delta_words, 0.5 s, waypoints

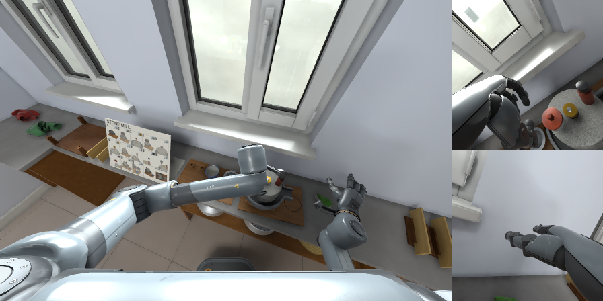R 456 593 267, 20 82 54, 71 -50 49, 49, tips 76 65 101, 32 136 105, 6 127 120, -21 133 107. L 121 516 350, 2 100 4, -31 5 -95, 13, tips 17 -26 108, 26 -67 109, 6 -44 75, -13 -40 67. Base. Head 0 50. Camera 784, 0 77 64, 100 0 0

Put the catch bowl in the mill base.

R right 0 open 22t442422521i497470519m500417455r508407464 L open 1t500501500i500500500m500500499r500500499 E501500
